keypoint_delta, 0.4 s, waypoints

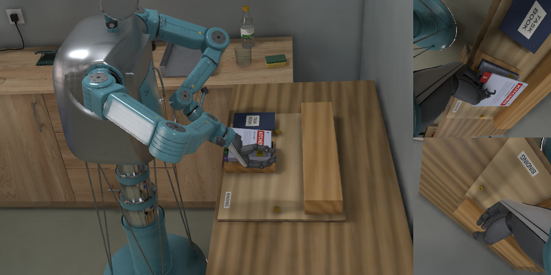R 90 1110 1434, 99 0 -11, 0 100 0, 17, tips 15 31 124, 21 63 125, 4 63 125. L -32 1182 1648, 89 18 -43, 15 -98 -9, 0, tips 16 -38 124, 22 -53 125, 5 -53 125. Base. Camera 2138, -6 58 81, 99 10 0

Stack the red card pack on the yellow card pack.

R500500500500504500500495500t499500500i500500500m500500500 L501506500501504499497512501t505463479i497524487m500512493 B500500500
